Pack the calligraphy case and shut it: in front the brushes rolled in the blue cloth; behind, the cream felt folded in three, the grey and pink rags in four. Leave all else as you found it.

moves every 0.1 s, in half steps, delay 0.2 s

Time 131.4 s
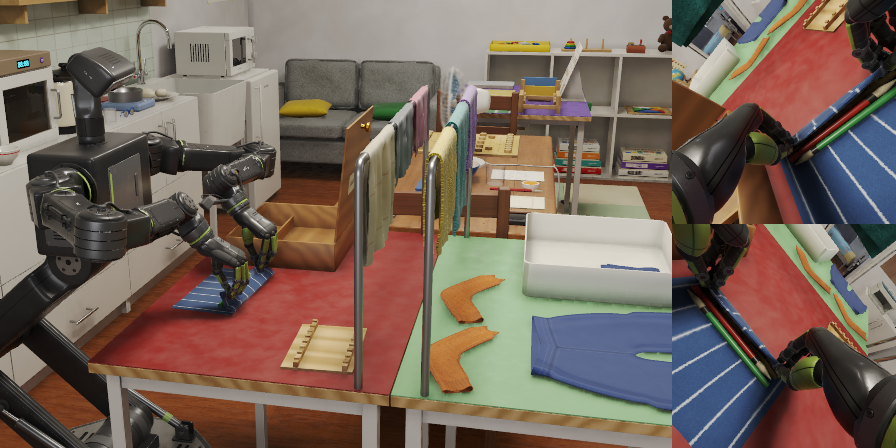C517 R442674686500600500600500508000t515546622i522558626m504554625r488549622l472552610e394617611 L453676730500600500408500539000t514458624i523449626m504449625r487453621l472451609e447630814

R488500502 L491500503
R487500504 L489502502
R488502502 L489502502
R489502502 L491502503
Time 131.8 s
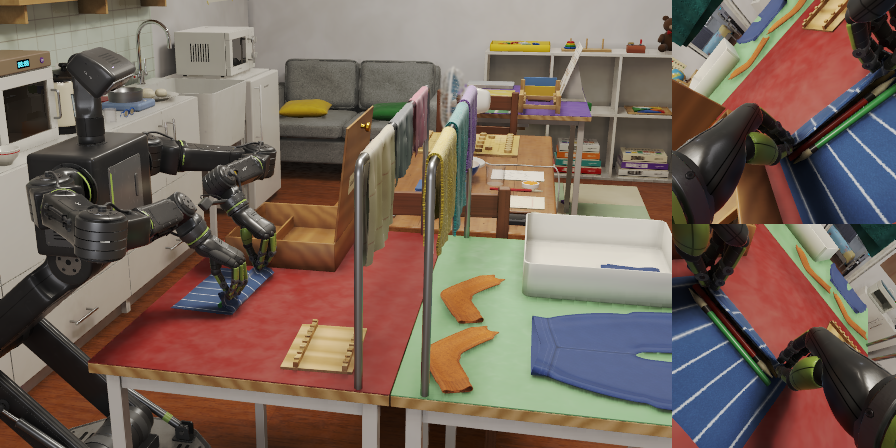C517 R441675686500600500600500507000t515546622i522558626m504554625r488549622l472552610e394617611 L452676730500600500408500539000t514457624i523448626m504449625r487453621l472451609e447630814

hold
hold
hold
hold
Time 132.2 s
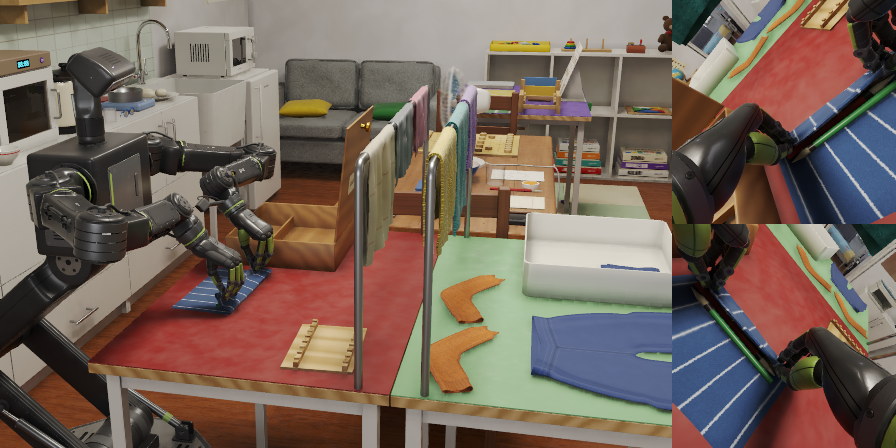C517 R439675686500600500600500507000t515546622i522558626m504554625r488549622l472552610e394617611 L450677730500600500408500539000t514457624i523449626m504449625r487453621l472451609e447631814

Rt501505498i499492497m500499499r500503500l499503500 Lt502488495i498508497m500501498r500497501l500496501
Rt500493501i499500499m500505500r500508500l500507500 Lt501501499i498497500m500493500r500491500l499491501
Rt500485502i499506499m500510500r500510500l500511500 Lt501512500i499487500m500488500r500487501l500487500
Rt500483502i500507500m500510501r500512500l500512500 Lt501514500i499488499m500488500r501490500l500487500
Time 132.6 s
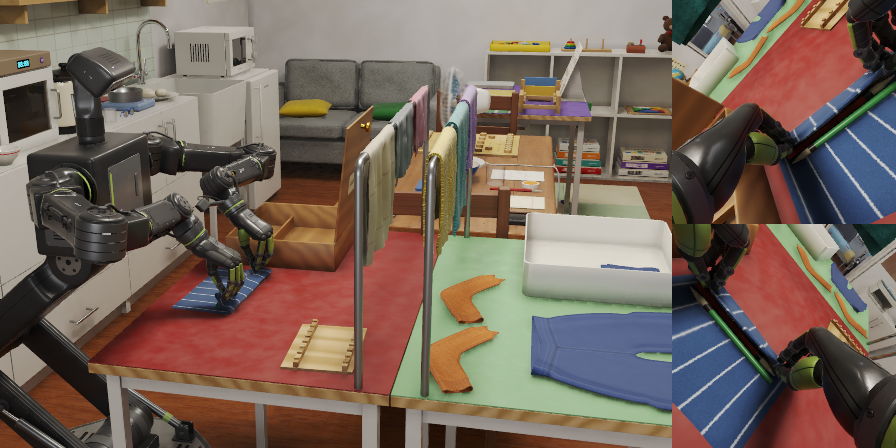C517 R439675686500600500600500507000t515546622i522558626m504554625r488551622l472553610e394617611 L450677730500600500408500539000t514458624i523448626m504448625r487451622l472449610e447631814

Lt501513501i499489499r500490500l501491499
Rt500495500i500502500m500502500r500505500 Lt500505500i499496499l501495500
Rt500499500 Li500499500
Lr500499500l500499500
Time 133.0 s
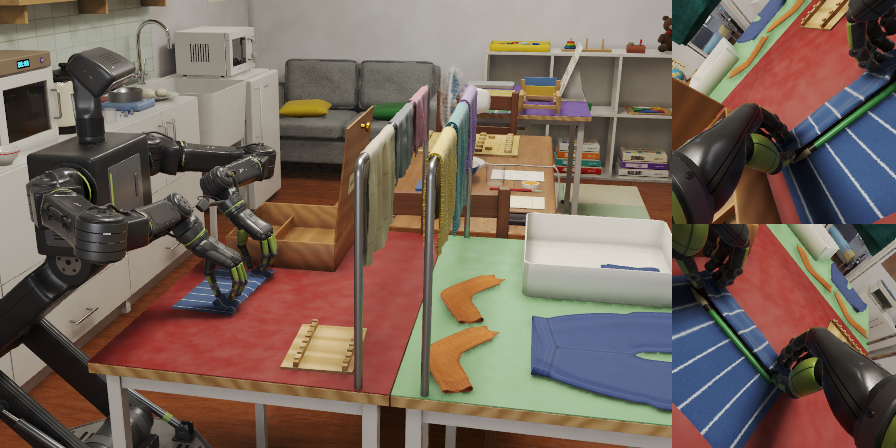C517 R439675686500600500600500507020t515529624i521564626m504564625r488564622l472566610e394617611 L450677730500600500408500539021t515471624i521435625m504436625r488437622l472435609e447631814

Lm500501500
hold
hold
R497494506499498504500i500501500r500501500l500501500 L494494497501502504500m500499500l500499500
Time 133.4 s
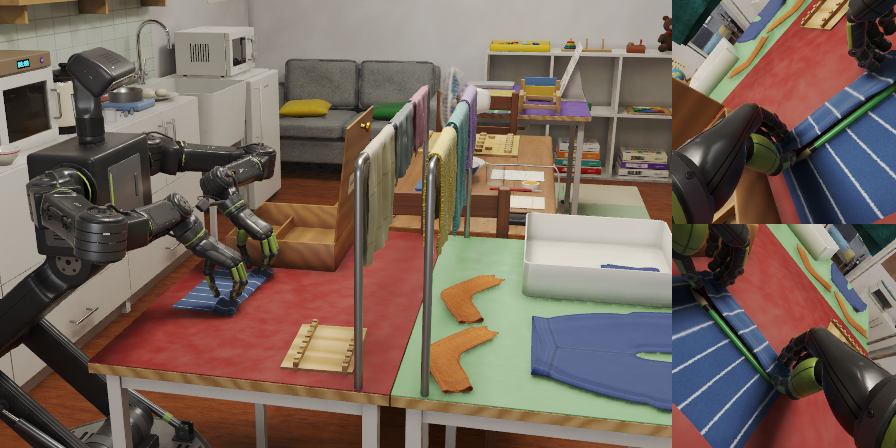C517 R439675686500600500600500507021t515529624i521564625m504564625r488565622l472567610e394617611 L450677730500600500408500539021t515471624i521435625m504435625r487435622l473434609e447631814

R496490512499498508500t500499500i500502500m500502500r500502500l500502500 L493490495503506509500t500501500i500499500m500498500r500498500l500498500
R497488516500496514500 L491486491506508513500
R497486518499494518500t500498500i500502500m500503500r500502500l500502500 L492484489510510516500t500502500i500498500m500498500r500497500l500498500
R499488516496494522500 L492486487511514518500i500498500l500498500
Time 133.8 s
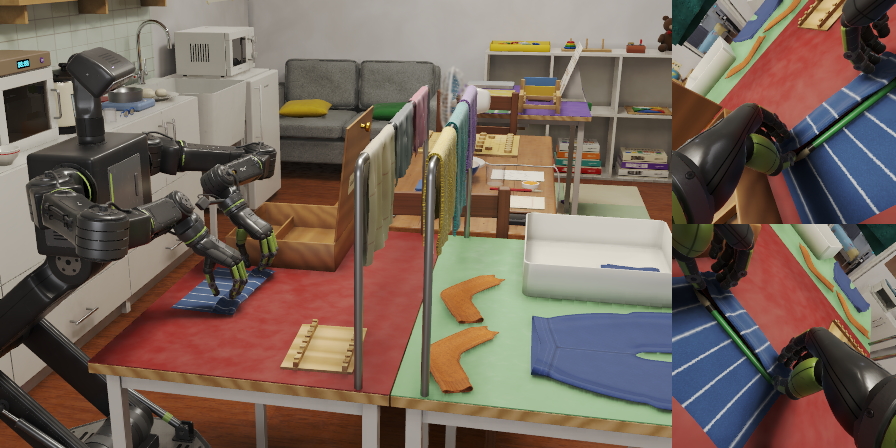C517 R439674688496600499600505508022t515528624i521565625m504565625r487566622l472568610e397616612 L449676730496600502409495541022t515472624i521435625m504435625r487434622l473432609e448629813

R500490514496494524500t500497500i500503500m500502500r500502500l500503500 L494490489511514520500t500503500i500497500m500497500r500498500l500497500
R502494512498494524500i500502500r500502500 L495494491511514522500l500498500
R503496509498494522500t500498500i500502500m500502500r500502500 L497496491511514520500i500498500r500498500l500498500
R503498505499496518500 L501498494510512516500r500499500
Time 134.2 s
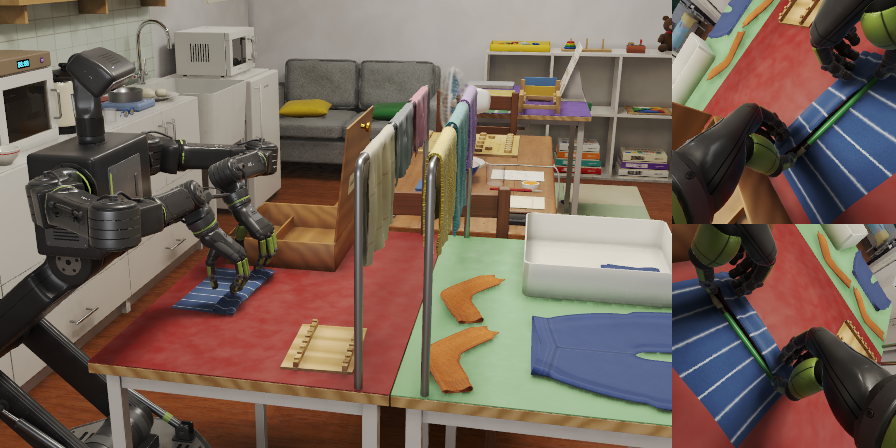C517 R438672691479598497597521513027t515526624i521568625m504568625r487568622l472570610e402612616 L448673727482598511415479548027t515474624i521432625m504432625r487431622l472429609e450627809

R506500503498496514500 L503500496506508513500
R511506498499498508500e509494509 L511506498503504507500
R515510496e504500503 L517510497502502502500
R511508498 L511510498
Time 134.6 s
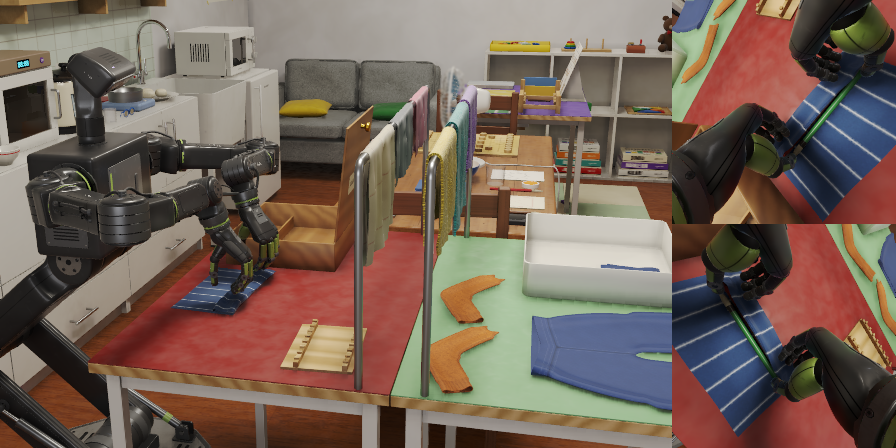C517 R439672692467594495593534515030t515525624i521569625m504570625r487570622l472571610e404611619 L448673726472594518422467553029t515475624i521431625m504431625r487430622l472428609e450627807

R502506500 L502506498
R498508502 L498506502
R496508501 L496508501
R494504501 L494506501
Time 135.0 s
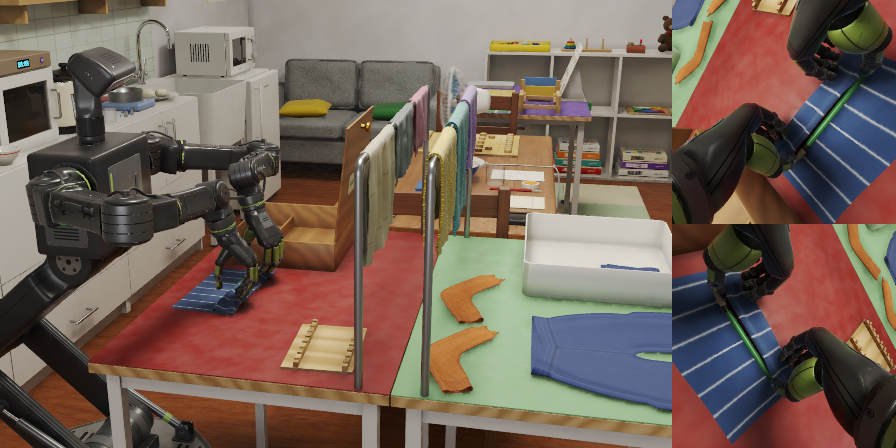C517 R441675691466594495593534515030t515525624i521569625m504570625r487570622l472571610e405612619 L450676726472594519423466553029t515475624i521431625m504431625r487430622l472428609e450627806

R494502501 L494502501
R491500503 L491498503
R488498502 L487498504
R485498504 L485498504
